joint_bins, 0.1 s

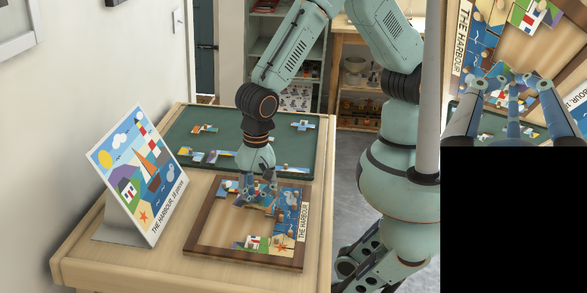R joints -52 31 105 -9 41 52, 290 387 80, 0 -1 -100, 99 11 0, 7, tips 0 -12 146, 9 5 146, -10 6 146. Torso joints 291. Base. Camera 8 1284 729, 33 -81 -48, -93 -38 -1

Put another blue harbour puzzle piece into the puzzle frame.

123 133 120 127 132 118 0 128 128 128 128 128 128 128 128 128 128 128 128 128
